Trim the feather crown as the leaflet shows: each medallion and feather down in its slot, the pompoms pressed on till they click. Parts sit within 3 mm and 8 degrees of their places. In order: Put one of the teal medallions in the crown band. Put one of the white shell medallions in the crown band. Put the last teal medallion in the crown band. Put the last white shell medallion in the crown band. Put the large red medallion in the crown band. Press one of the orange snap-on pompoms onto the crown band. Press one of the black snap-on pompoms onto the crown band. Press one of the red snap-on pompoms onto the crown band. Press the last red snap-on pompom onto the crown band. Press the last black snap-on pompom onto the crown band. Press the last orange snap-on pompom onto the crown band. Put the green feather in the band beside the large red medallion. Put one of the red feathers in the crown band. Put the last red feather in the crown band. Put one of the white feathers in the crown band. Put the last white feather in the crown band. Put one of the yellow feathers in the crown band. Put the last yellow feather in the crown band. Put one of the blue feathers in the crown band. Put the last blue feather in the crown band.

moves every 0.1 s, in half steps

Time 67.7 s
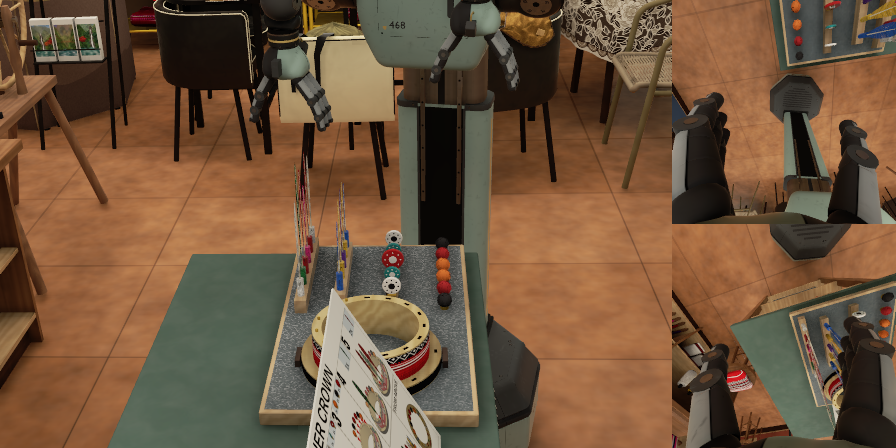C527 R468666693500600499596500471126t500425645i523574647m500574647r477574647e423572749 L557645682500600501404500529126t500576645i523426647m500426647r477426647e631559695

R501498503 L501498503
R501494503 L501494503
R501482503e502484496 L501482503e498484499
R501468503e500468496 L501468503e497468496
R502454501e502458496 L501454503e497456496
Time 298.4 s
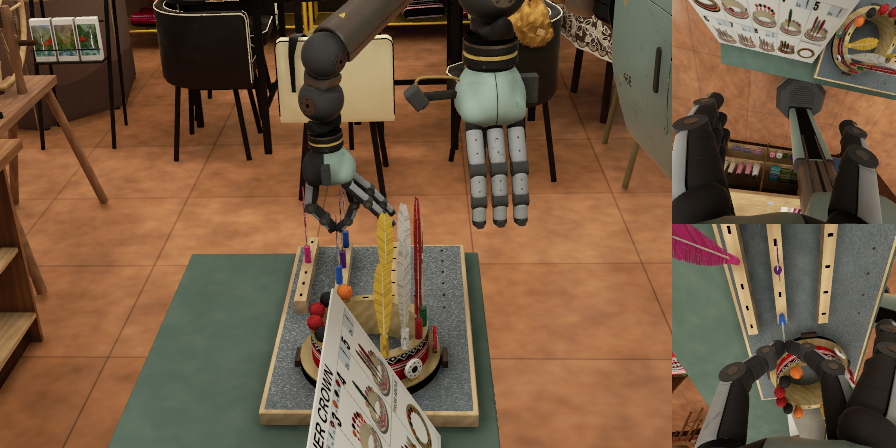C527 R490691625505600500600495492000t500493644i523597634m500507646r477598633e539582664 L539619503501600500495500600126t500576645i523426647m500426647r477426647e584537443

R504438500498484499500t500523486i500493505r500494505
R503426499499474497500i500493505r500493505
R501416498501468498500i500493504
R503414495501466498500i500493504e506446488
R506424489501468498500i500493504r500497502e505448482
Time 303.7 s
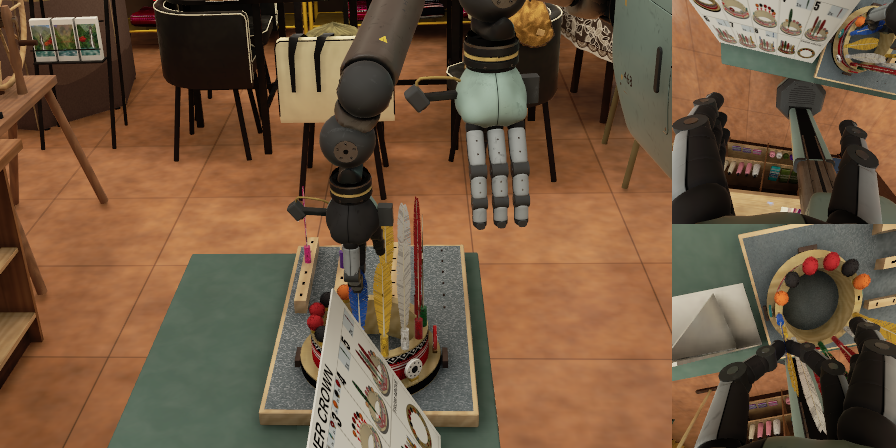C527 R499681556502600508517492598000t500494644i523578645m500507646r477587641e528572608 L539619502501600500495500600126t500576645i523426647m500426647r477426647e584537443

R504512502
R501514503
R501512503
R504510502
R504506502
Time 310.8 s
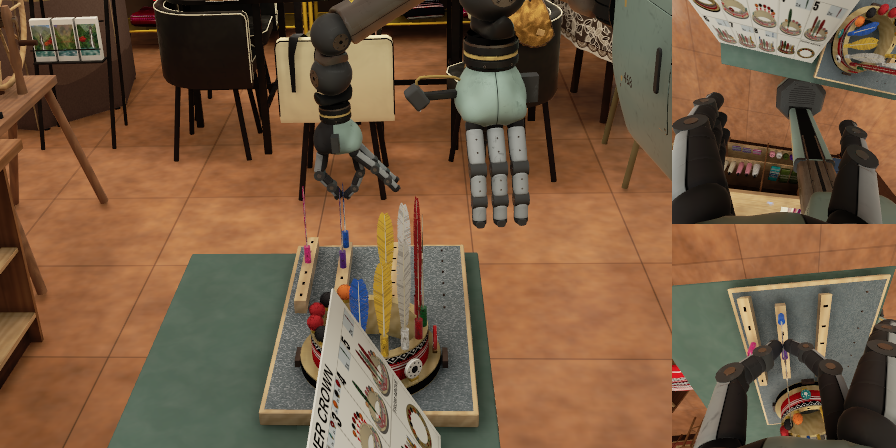C527 R494695666504600500600496493000t500490645i523599632m500507648r477602629e554587683 L539619503501600500495500600126t500576645i523426647m500426647r477426647e584537443

Rt500514493i500501499m500477486r500496503
R503496499t500522487i500498502m500465475r500494505
R503478499t500523486i500495504m500464474r500494505
R503458499t500524486i500494504m500464474r500494505
R501446498500492500500i500494504r500494505
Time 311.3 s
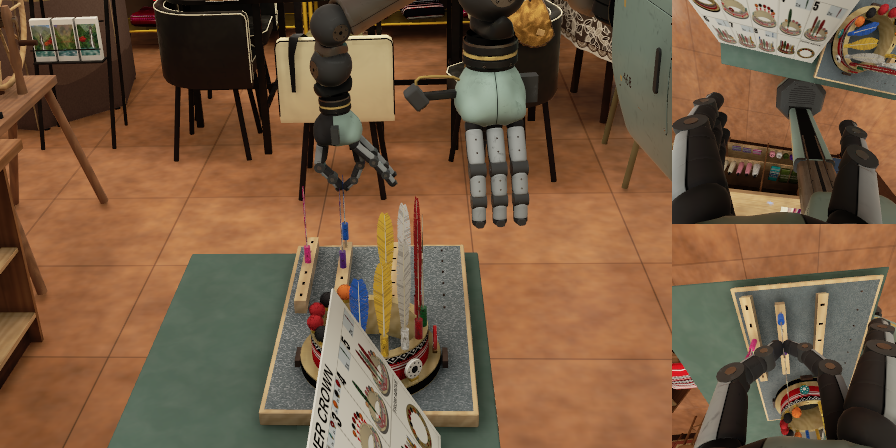C527 R494691667505600500600495493000t500491644i523593637m500505646r477596634e555586684 L539619503501600500495500600126t500576645i523426647m500426647r477426647e584537443

R501440498501484498500i500495503r500493505
R504430497501474498500i500493504r500493504
R504422497500466500500i500493504r500493504
R504416497500462500500i500493504r500493504
R508418497501464498500i500495503r500493504
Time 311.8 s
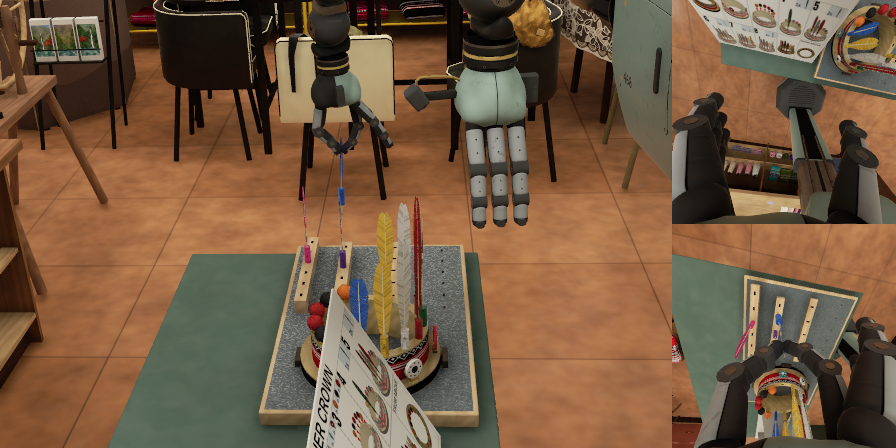C527 R494670666505600501597495522000t500492644i523583643m500505646r477585642e558577684 L539619503501600500495500600126t500576645i523426647m500426647r477426647e584537443

R515426497501466498500i500496502r500493504e505458494
R523438494501470498500e513456498
R535458489501474498500e519464503
R541482481501476498500i500498500
R537494463501474498500
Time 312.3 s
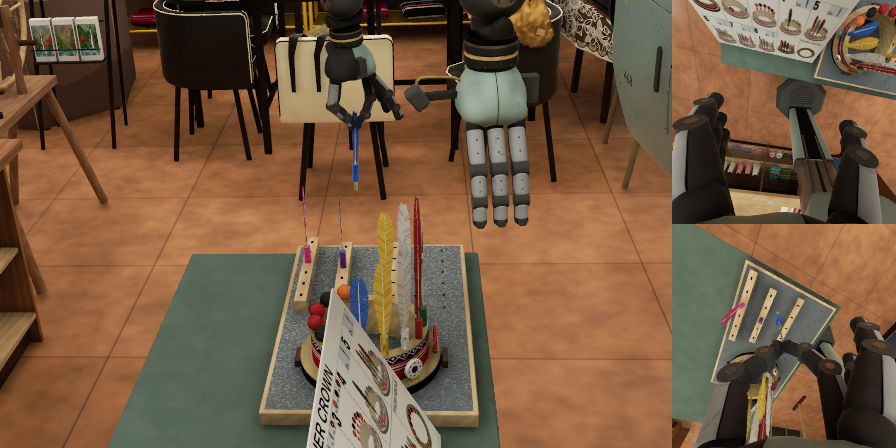C527 R501659664505600503589494545000t500492644i523579645m500505646r477579645e563568686 L539619503501600500495500600126t500576645i523426647m500426647r477426647e584537443

R527498444500470500500
R516500427501466498500
R507502418501464498500
R501502412499462497500
R499500416499462497500e458480455
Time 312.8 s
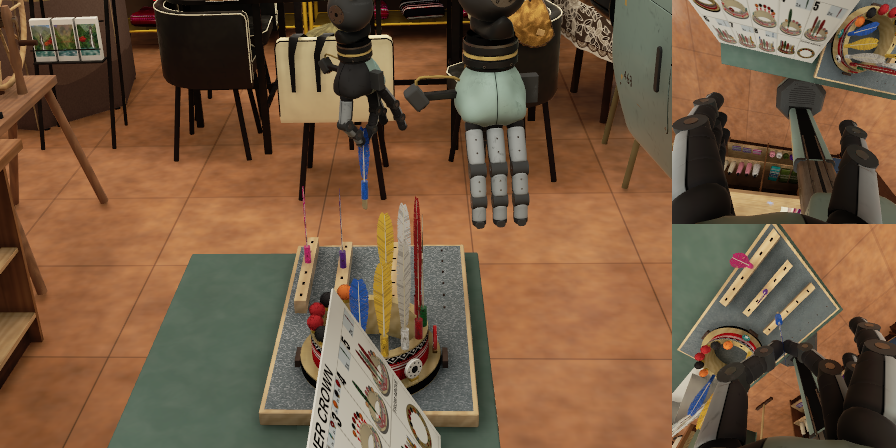C527 R504659643505600506567492573000t500492644i523578644m500505646r477579645e557566681 L539619503501600500495500600126t500576645i523426647m500426647r477426647e584537443

R498500418500462500500e460480452
R499500416500462500500e459484449
R499500416500462500500
R497502415500462500500
R499508416500462500500
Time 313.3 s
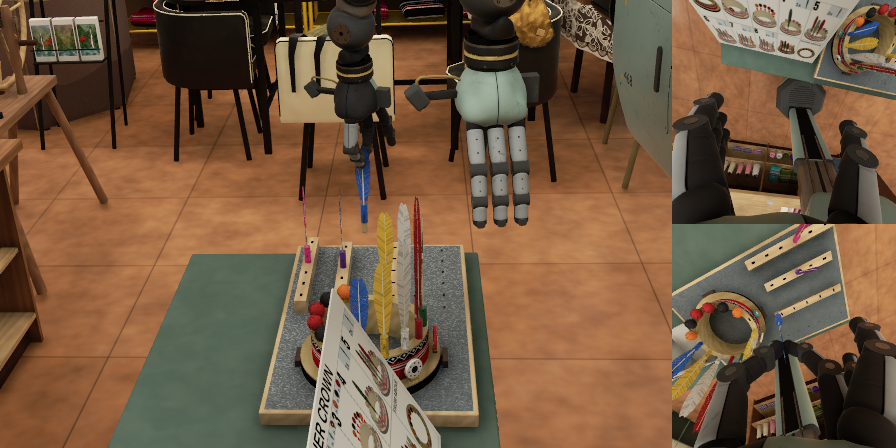C527 R503660620503600508537491593000t500492644i523578644m500505646r477579645e547562667 L539619503501600500495500600126t500576645i523426647m500426647r477426647e584537443

R499512420500462500500
R497518424500464500500
R498526434500466500500
R499534445500468500500
R500540462500474500500e477510461
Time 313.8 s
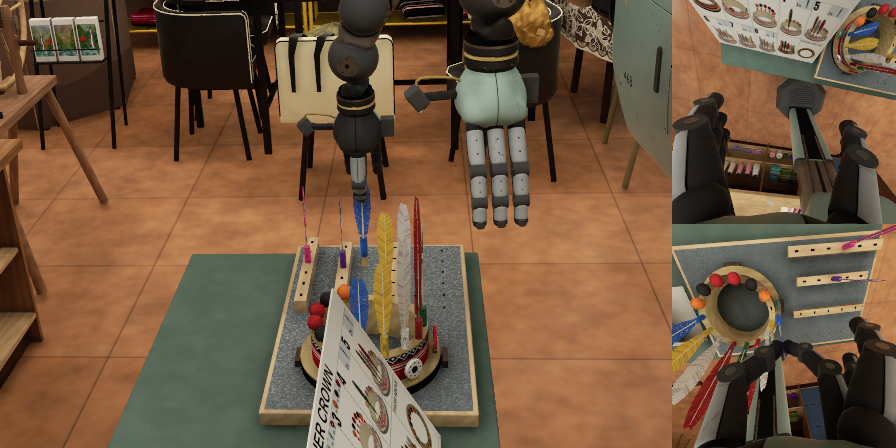C527 R502667601501600510505490599000t500492644i523578644m500505646r477579645e537563652 L539619502501600500495500600126t500576645i523426647m500426647r477426647e584537443

R502540479499480502500e483516473
R502536492499484502500e487528491
R503520499e491526500
hold
R504500502
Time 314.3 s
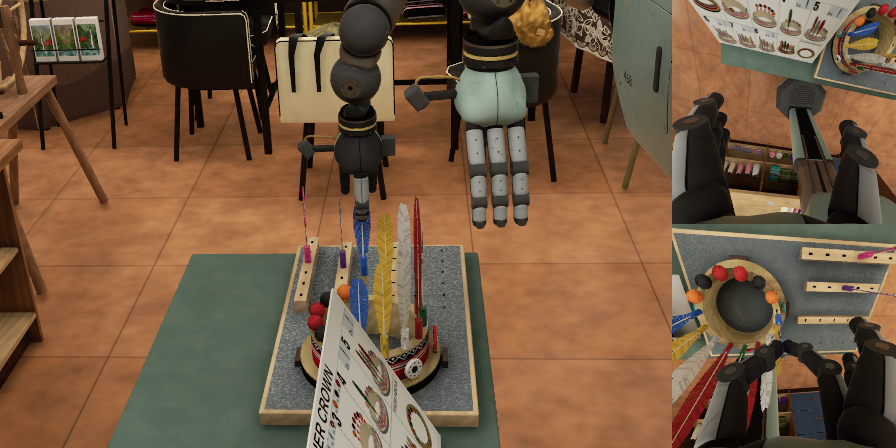C527 R502673599500600509496491599000t500492644i523578644m500505646r477579645e534567649 L539619503501600500495500600126t500576645i523426647m500426647r477426647e584536443

hold
hold
R501506498503500499500
R502514496
R504516497503500499500
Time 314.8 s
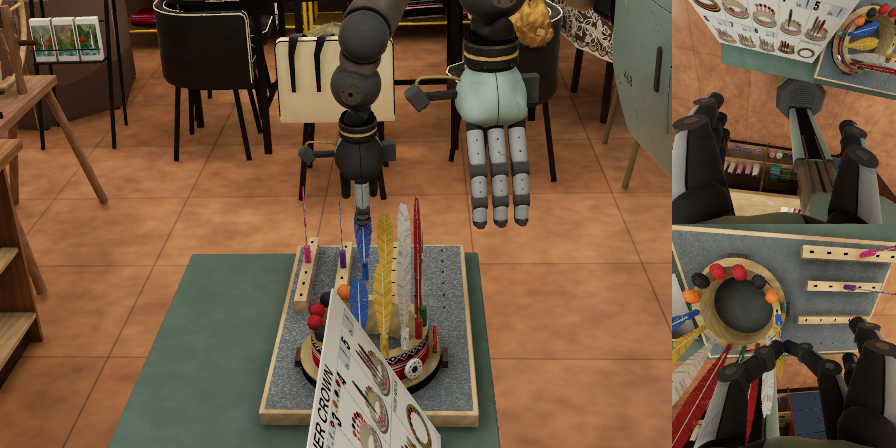C527 R502675599500599510496490599000t500492644i523578644m500505646r477579645e534568648 L539619502501600500495500600126t500576645i523426647m500426647r477426647e584537443

R502514501
R502512501
R502510501
R504508502
R504508502
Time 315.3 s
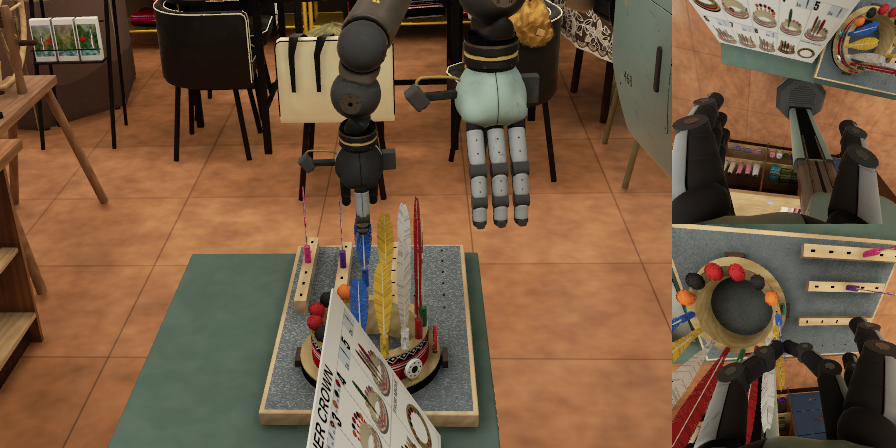C527 R502679599500599511496489599000t500492644i523578644m500505646r477579645e533570647 L539619503501600500495500600126t500576645i523426647m500426647r477426647e584537443

R502508501
R500508500
hold
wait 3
R504500502
hold
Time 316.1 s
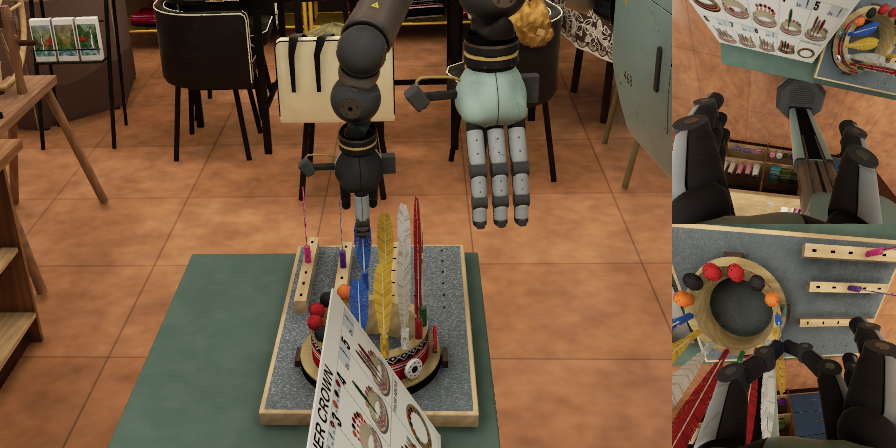C527 R502681599500599511496489599000t500492644i523578644m500505646r477579645e532572646 L539619502501600500495500600126t500576645i523426647m500426647r477426647e584537443

hold
hold
R502506501
R502514501
R504516502
